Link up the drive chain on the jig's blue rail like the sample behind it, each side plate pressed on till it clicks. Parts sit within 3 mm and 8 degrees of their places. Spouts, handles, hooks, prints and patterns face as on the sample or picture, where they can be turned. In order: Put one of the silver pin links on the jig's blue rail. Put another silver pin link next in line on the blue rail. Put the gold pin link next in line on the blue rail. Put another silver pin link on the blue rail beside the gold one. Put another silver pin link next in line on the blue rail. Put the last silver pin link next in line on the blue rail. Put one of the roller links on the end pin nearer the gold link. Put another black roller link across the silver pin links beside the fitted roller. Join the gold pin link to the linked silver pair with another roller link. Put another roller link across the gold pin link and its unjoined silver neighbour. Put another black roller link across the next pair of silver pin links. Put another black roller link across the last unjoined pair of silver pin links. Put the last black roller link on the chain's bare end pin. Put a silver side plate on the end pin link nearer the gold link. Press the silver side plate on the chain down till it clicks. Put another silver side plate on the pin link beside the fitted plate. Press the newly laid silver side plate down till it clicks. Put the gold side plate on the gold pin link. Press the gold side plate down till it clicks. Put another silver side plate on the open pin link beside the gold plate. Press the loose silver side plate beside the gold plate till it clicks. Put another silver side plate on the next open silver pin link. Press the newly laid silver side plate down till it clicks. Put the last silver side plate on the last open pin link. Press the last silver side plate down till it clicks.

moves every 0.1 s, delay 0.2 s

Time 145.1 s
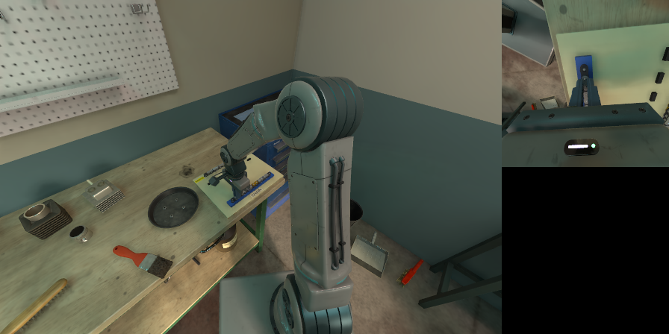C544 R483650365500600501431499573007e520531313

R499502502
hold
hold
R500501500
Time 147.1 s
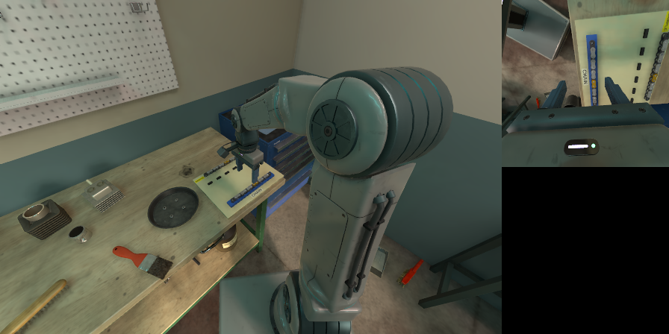C544 R495620365500600500431499573070e527522291

hold
hold
hold
hold
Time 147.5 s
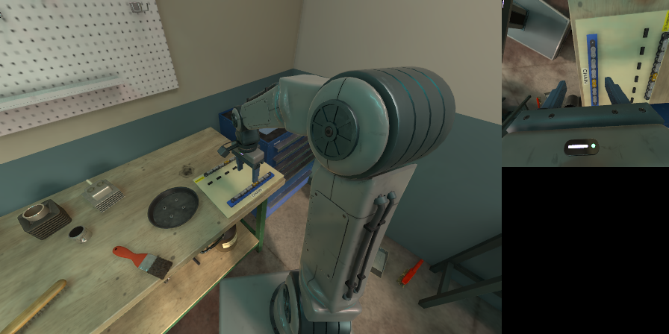C544 R495620365500600500431500573070e527522291

hold
hold
hold
hold
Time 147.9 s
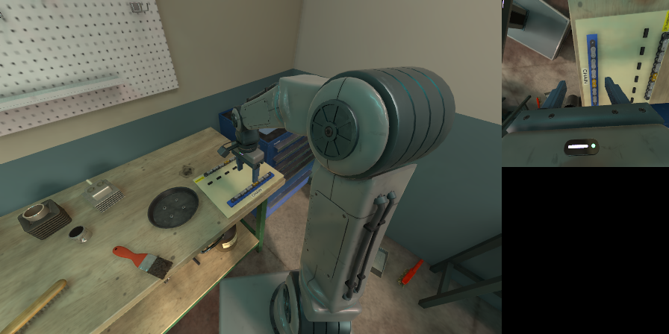C544 R495620365500600500431500573070e527522291

hold
hold
hold
hold
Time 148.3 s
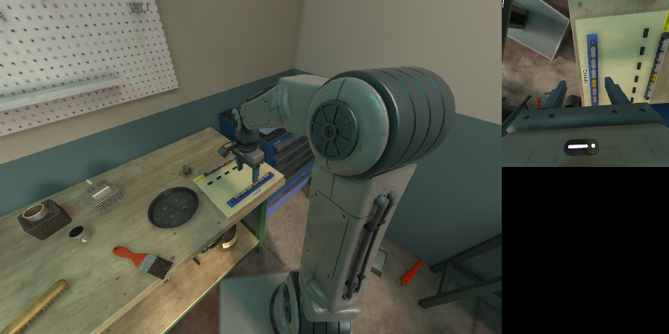C544 R495620365500600500431500573070e527522291

done
